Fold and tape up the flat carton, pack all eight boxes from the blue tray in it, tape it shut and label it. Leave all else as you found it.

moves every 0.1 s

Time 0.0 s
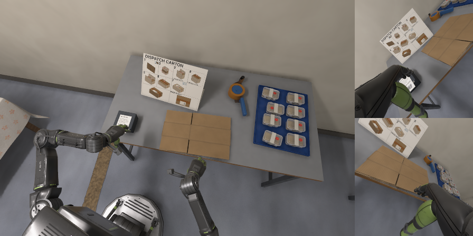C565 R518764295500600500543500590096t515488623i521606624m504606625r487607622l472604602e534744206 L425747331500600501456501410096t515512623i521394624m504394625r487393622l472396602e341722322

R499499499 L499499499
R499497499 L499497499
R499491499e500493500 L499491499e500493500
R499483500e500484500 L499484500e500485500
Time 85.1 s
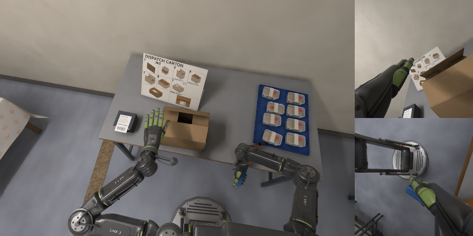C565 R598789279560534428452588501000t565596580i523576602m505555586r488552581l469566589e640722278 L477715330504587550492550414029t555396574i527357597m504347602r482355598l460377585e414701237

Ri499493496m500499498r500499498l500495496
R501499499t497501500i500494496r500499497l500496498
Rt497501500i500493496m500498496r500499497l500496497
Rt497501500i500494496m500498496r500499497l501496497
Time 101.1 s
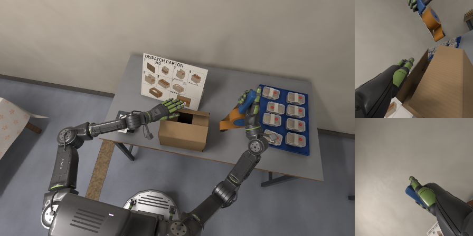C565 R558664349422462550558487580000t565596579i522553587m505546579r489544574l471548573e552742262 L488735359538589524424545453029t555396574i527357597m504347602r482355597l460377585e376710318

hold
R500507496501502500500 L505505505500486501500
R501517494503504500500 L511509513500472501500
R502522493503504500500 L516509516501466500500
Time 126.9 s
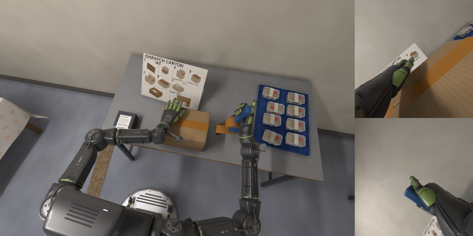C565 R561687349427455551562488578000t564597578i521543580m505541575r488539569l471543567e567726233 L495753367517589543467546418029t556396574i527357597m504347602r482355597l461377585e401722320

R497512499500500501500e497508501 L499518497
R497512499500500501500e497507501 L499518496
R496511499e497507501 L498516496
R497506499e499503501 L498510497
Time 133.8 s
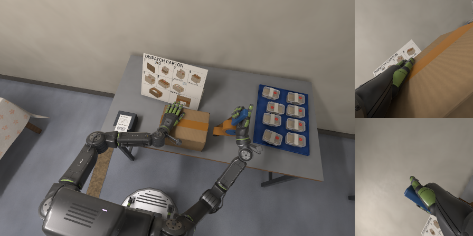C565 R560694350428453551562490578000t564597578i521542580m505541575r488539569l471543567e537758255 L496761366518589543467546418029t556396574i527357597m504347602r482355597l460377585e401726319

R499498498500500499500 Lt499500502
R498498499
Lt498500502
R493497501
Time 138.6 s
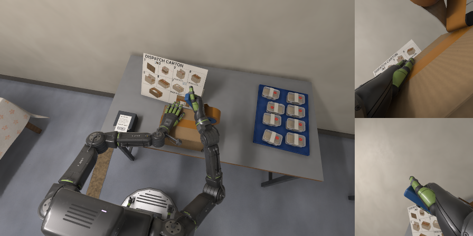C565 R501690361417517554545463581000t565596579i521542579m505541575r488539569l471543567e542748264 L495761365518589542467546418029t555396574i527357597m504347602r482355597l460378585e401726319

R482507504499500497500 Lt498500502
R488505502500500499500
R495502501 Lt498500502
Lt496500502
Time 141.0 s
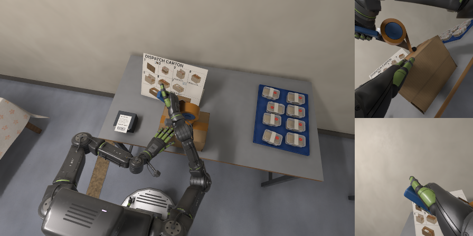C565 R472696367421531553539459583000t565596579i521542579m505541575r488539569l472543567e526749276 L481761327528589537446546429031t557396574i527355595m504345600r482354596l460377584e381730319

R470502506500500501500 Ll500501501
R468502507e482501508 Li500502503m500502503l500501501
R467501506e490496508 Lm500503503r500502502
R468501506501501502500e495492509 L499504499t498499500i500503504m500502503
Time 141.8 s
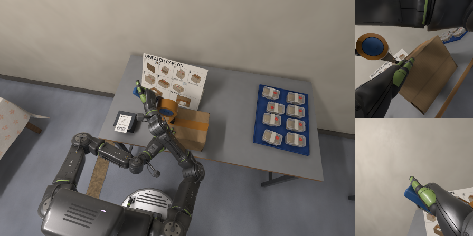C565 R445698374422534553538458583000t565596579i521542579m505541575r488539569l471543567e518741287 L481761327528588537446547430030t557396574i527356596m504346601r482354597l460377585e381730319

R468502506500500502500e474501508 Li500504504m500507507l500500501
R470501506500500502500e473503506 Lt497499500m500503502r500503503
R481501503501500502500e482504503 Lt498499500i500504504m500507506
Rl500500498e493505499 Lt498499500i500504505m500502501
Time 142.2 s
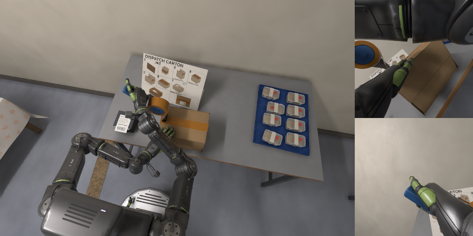C565 R434699375422535552537458583000t565596579i521542579m505541575r488539569l472543567e509740290 L481761327529588538446547430028t554396574i527357597m505347603r483356598l460377585e381730319

Lt501500500m499503500
R501499500 Lm499502499
Li500503504m499503501
R499500500 Lt499500500m500502499
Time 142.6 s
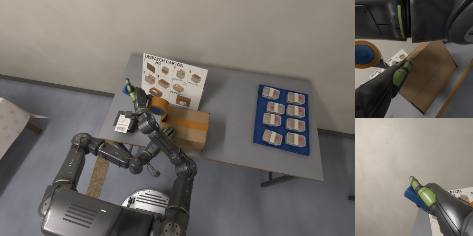C565 R435698376423535553537458583000t565596579i521542579m505541575r488539569l472543566e509740290 L481761327528588538446547430029t555396574i527356596m504347600r483355597l460377585e381730319

R491502501501500501500 Lt501501500m500501500
R481505502500500499500 Lt501500500m500502501
R476506503500500499500 Lt501500500i500505505m500501502
R476507504500500498500e483499503 Lm500501503
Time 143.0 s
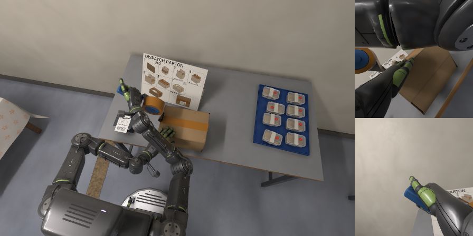C565 R427701377424539552535458584000t565597578i521542579m505541575r488539569l472543567e503739292 L481761327528588537446547430030t556396574i527356596m504347599r483355597l460377585e381730319

R478509504500500498500e489495504 Lr500503504
R481509502500500496500m500500494l500500498e496489506 Lt501500500m500502503r499503504l499500500
R486513501499500494500e502488506 Li499505505m500502503
R491515500499500493500e505489505 Lm500502504
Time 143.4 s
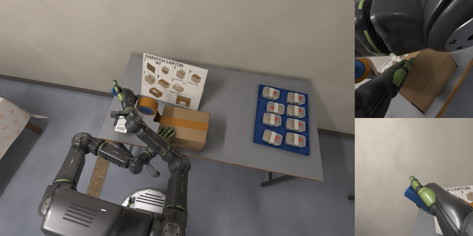C565 R419708379426543552533457584000t565597578i521542579m505540574r488539569l472543567e501736294 L481761327528588537446547430030t557396574i527356596m504346600r483354597l460377585e381730319

R496511500e505492503 Lr499503503l500500499
Lt499500500i499505506m500503504
Li499505506m500503504r499503503l500501500
R501497498499500497500 Lr499504504
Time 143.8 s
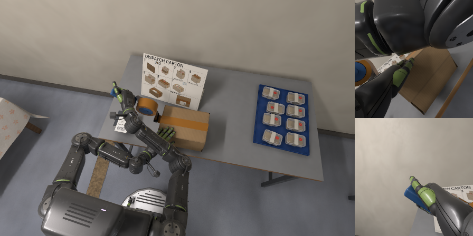C565 R418710379427544552532456584000t565597578i521542579m505540574r488539569l472543567e502735294 L481761327528588537446547430030t556396574i527356596m504346601r482355597l460377584e381730319

Ll500500501
R501498499 Li499506506l500500501
R501499499500500497500 Lr500504504
hold
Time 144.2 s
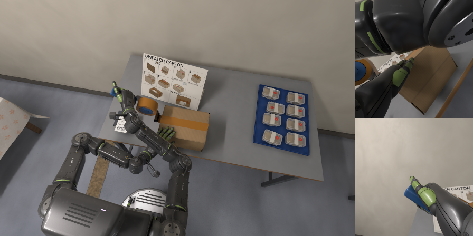C565 R418710379427545552532456584000t565597578i521542579m505540574r488539569l472543567e502735294 L481761327528588538446547430030t556396574i527356596m504346601r482355597l460377585e381730319

R503501498499500497500 Lr500504505
R507506497499500496500 Li500506506
R511509497499500495500 Li500506507
R513509496
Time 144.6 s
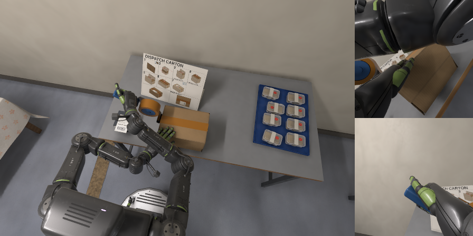C565 R421713378428547551531455584000t565597578i521542579m505540574r488539569l472543567e504736293 L481761327528588538446547430030t556396574i527356597m504346602r482355598l460377585e381730319

R512509496499500497500
R510512498 Lm500503503r499504504
R507510499 Li498506506
R506505499
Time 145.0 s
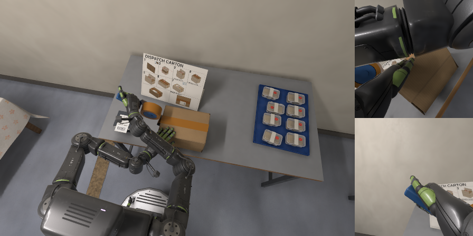C565 R423718377428546551531456584000t565598577i521542579m505540574r488539569l472542567e506740291 L481761327529588538446547430030t556396574i527357597m505346602r483355598l460377585e381730319

Lm499503504
hold
hold
R510492498500500498500 Lm498502502
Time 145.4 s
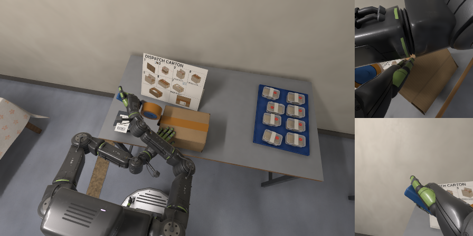C565 R423717377427545551532456584000t565598577i521542579m505540574r488539569l472542567e506741291 L481761327529588538446547431030t556396574i527357597m505346602r483355598l460377585e381730319

R517486497500500503500e513498498
R520482496501500505500r500501495e514499497 Li498505506
R518484497501500504500e513498498 Lm499503503r498503503
R512489498500500500500e510496500 Li498506506m499504503
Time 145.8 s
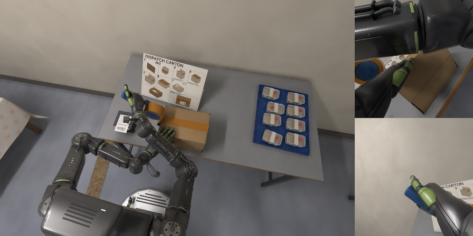C565 R430711376422533553538458583000t564598577i521542579m505540574r489539570l472542567e509743288 L481761327529588537446547431030t556396574i527356597m504346601r482355597l460377585e381730319

Re508494502 Li498505506
Re507492503 Lm499504504
R503498499e507492503 Li498506506m499503503
Re506491504
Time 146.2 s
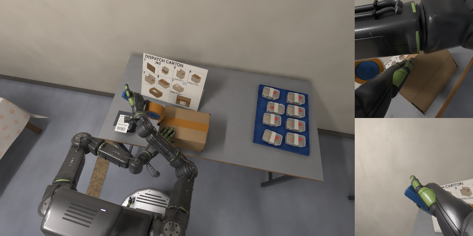C565 R430710376422533553538459583000t564598577i521542579m505540574r489539570l472542567e509744288 L481761327529588537445547431030t556396574i527356597m504347601r482355597l460377585e381730319

Re507491504 Li498505505
R501496499499500495500e505490505 Li498506506
R487486502500500498500e490488509 L498503500m499502503
R473473505501500502500e475485514 L498498500
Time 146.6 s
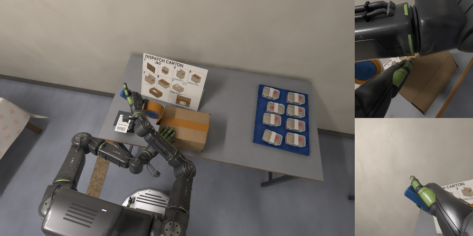C565 R426707377421531553539459582000t564597577i521542579m505540574r489538569l472542567e507743289 L481761327528588537445547430029t556396574i526357597m504347602r482356598l460377585e381730319

R478459503501500506500i500499496l500500498e479480515 L496488500m499503504
R494451500501500508500e497474514 L492478500m500504504
R511447496502500510500e509475511 L481476500i499502502m501500500r501499499
R521451493502500510500e511483506 L468483500i501496496m501497497r501497498
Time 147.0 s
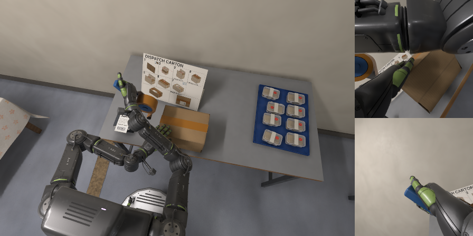C565 R425686378417516554545463581000t564597578i521541579m505540574r489538569l472542566e502735294 L474753327527589536446545429026t556396574i525362602m504350605r481357600l460377585e378725320

R524460493502500509500e510491502 L458488503499500501500i502495495r501497497
R521469494502500508500e510496500 L452490505
R519479495501500507500e509500499 L449491507499500501500i501498498
R519484495501500507500e510501498 L447491508499500501500
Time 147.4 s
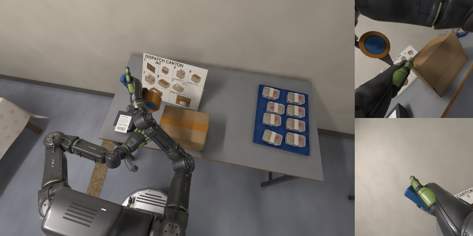C565 R434674376416503554550467580000t564597578i521541579m505540574r489538569l472542566e506734294 L453749331526590535445543429029t556396574i527357597m504347602r482355597l460377585e355720316

R520485494501500507500e510502497 L447491508498499501500
R521485494501500506500e509503497 L448492507
R521486494502500506500e508503497 L448492508499500501500
R521486494502500506500e509502497 L448491508499500501500
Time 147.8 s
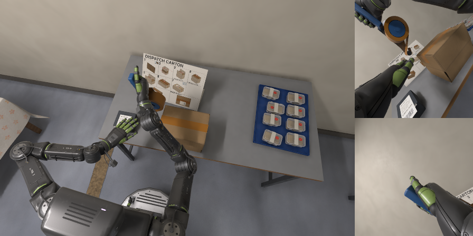C565 R443668374416491554554471579000t564597578i521541579m505540574r489538569l472542566e509736293 L430746335525591533445541428030t556396574i527356597m504347602r482355597l460377585e330712301

R520485494501500506500e512498498 L447491508498500501500
R519486495501500506500e515494499 L451492507
R512490496501500504500e512494499 L470494504
R504496498500500501500e506496500 L491497501
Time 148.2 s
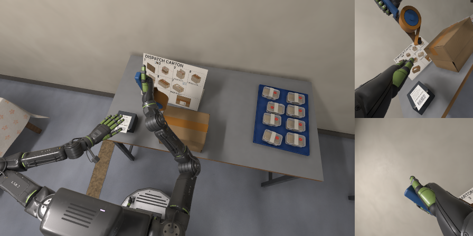C565 R449663372417483553556474579000t564597578i521541579m505540574r489538569l472542566e513735292 L413744337524592532444540427030t556396574i527356597m504347602r482355597l460377585e315705281

Re502498501
Re502498501
hold
R500497497
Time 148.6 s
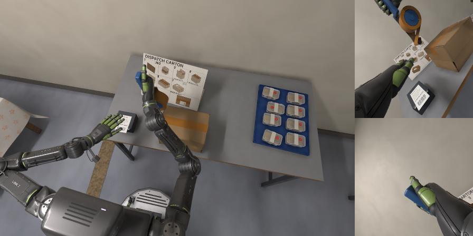C565 R449664373417483554556475579000t564597578i521541579m505540574r489538569l472542566e513735292 L413744338524592532444540427030t556396574i527356597m504347602r482355597l460377585e315705281

L500499498
B500495501
B500487501
B500478502
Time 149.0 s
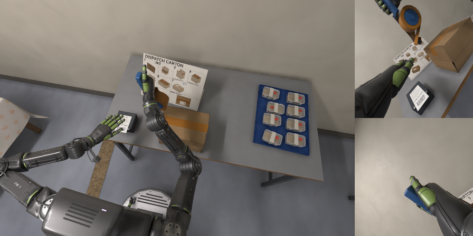C565 R451664372417483553556475579000t564597578i521541579m505540574r489538569l472542566e516735292 L415744337524592532445540427030t556396574i527356597m504347602r482355597l460377585e317705280

B500469503
B501460504
B501453504
B501446505
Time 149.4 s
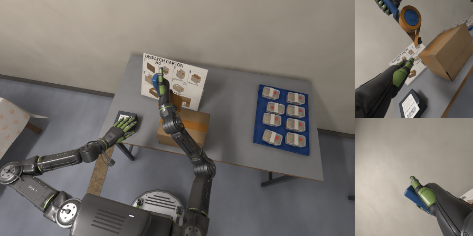C565 R469664369417483553555475579000t564597578i521541579m505540574r489538569l472542566e531735289 L433744333523592532445540426030t556396574i527356597m504347602r482355597l460377585e333705277

B500441506
B501437507
B501434507
B501432506
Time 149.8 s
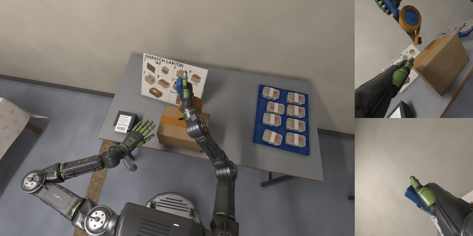C565 R493664364416483551554475581000t564597578i521541579m505540574r489538569l472542566e556735286 L458744328523592533447540425030t556396574i527356597m504347602r482355597l460377585e358705269

B500431506
B501432507
B501434507
B501438506
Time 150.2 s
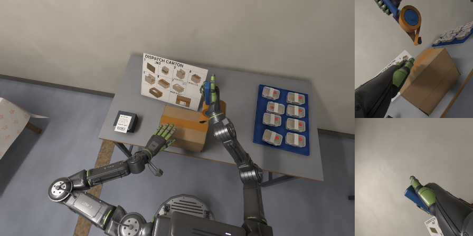C565 R519664359415483549552475582000t564597578i521541579m505540574r489538569l472542566e584735283 L485744323522592533448540424030t556396574i527356597m504347602r482355597l460377585e386705262

B501442506
B501447505
B500454504
B500462504
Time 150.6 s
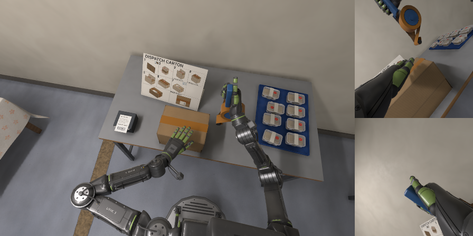C565 R539664357414483548551475582000t564597578i521541579m505540574r489538569l472542566e606735281 L505744319521592533449539423030t556396574i527356597m504347602r482355597l460377585e408705256

B500470503
B500478502
B500488501
hold
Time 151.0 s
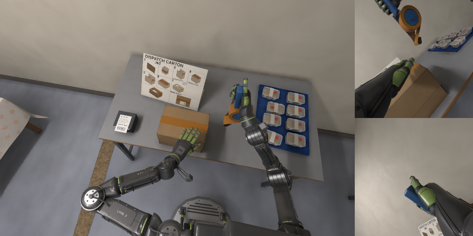C565 R547664355414483547550475583000t564597578i521541579m505540574r489538569l472542566e615735280 L513744318521592533450539423030t556396574i527356597m504347602r482355597l460377585e418705254

hold
hold
hold
hold
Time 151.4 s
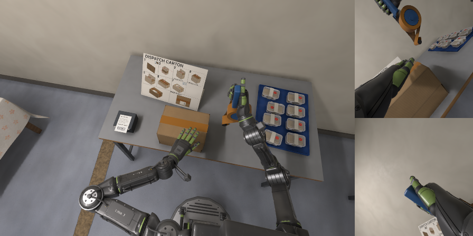C565 R545664356414483547550475583000t564597578i521541579m505540574r489538569l472542566e615735280 L511744318521592533450540423030t556396574i527356597m504347602r482355597l460377585e418705254

hold
hold
hold
hold
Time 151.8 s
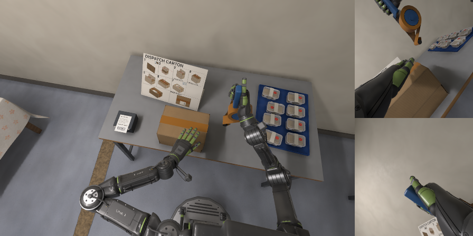C565 R545664356414483547550475583000t564597578i521541579m505540574r489538569l472542566e615735280 L512744318521592533450540423030t556396574i527356597m504347602r482355597l460377585e418705254

hold
R509512492491498494500e525491498
R518528486482496489500e545484494
R523535484479494487500e550482490
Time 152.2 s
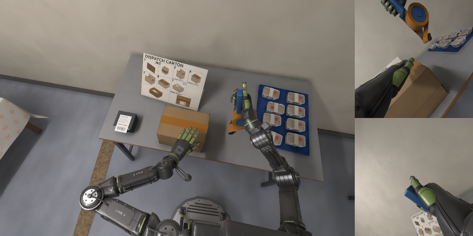C565 R549673352411498546545485588000t565597578i521541579m505540574r489538569l472542566e624732279 L512744318521592533450540423030t556396574i527356597m504347602r482355597l460377585e418705254

R521535484480491487500e545482488
R520537485481487487500e543484485
R520539486483483488500e540487482
R521540487487480491500e537494478
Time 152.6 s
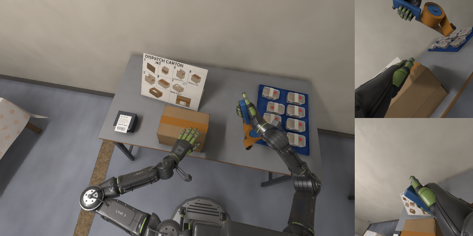C565 R558691345405521524525503597000t565597578i521541579m505540574r489538569l472542566e642727272 L512744318521592533450540423030t556396574i527356597m504347602r482355597l460377585e418705254

R521539486492477494500
R522540487496476497500
R522539487500476499500
R520538488504476502500
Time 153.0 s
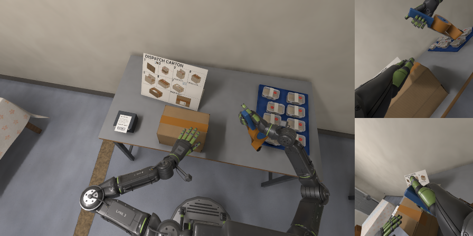C565 R566708339403523490491506599000t565597578i521541579m505540574r489538569l472542566e651732262 L512744318521592533450540423030t556396574i527356597m504347602r482355597l460377585e418705254

R517539488507478505500
R512542490507483505500
R508543492505488503500
R502541492502491499500
